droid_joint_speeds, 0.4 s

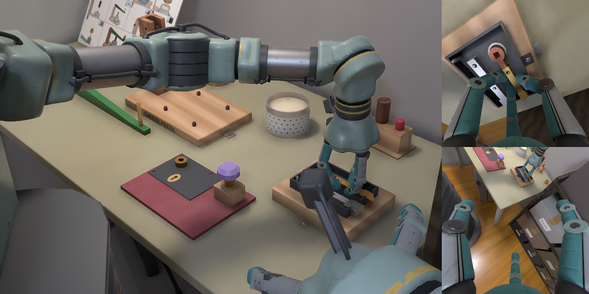R joints 60 46 -31 127 -113 98 -118, 429 -105 1062, 19 74 -65, 95 -30 -6, 142, tips 0 -82 147, 71 41 147, -71 41 147. L joints 68 41 -67 59 -142 104 20, 609 398 786, 5 1 -100, 78 62 4, 17, tips 0 8 147, 16 -15 148, -10 -16 148. Torso joints 316. Base. Camera 285 -449 1448, 9 83 -55, 99 -13 -4

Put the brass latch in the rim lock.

[0.00, 0.00, 0.00, 0.00, 0.00, 0.00, 0.00, 0.00, 0.000, 0.000, 0.000, 0.000, 0.000, 0.000, 0.000, 0.000, 0.000, 0.01, 0.02, -0.01, 0.04, 0.00, 0.01, 0.00, 0.81, 0.000, 0.024, 0.004, 0.010, -0.002, -0.001, -0.030, -0.007, 0.001, 0.000, 0.000, 0.000, 0.000]
